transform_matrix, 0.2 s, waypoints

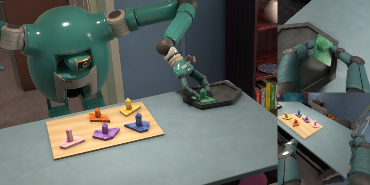R 347 -364 226, 84 44 -31, 53 -79 31, 126, tips 0 -75 146, 12 74 147, -12 74 147. L 579 418 49, 64 35 -68, 48 -88 0, 37, tips 0 27 145, 12 -26 147, -12 -27 146. Base. Camera 2001 -224 799, -87 24 -43, 30 95 -9
right matrix: 0.110 0.526 0.843 0.347 0.420 -0.794 0.440 -0.364 0.901 0.306 -0.308 0.226; gripper: 0.126; thumb: 0.000 -0.075 0.146; index: 0.012 0.074 0.147; middle: -0.012 0.074 0.147
left matrix: 0.597 0.478 0.645 0.579 0.321 -0.878 0.355 0.418 0.736 -0.005 -0.677 0.049; gripper: 0.037; thumb: 0.000 0.027 0.145; index: 0.012 -0.026 0.147; middle: -0.012 -0.027 0.146
base: 0.000 0.000 0.000

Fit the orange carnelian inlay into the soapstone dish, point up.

left matrix: 0.596 0.478 0.645 0.579 0.321 -0.878 0.354 0.417 0.736 -0.004 -0.677 0.059
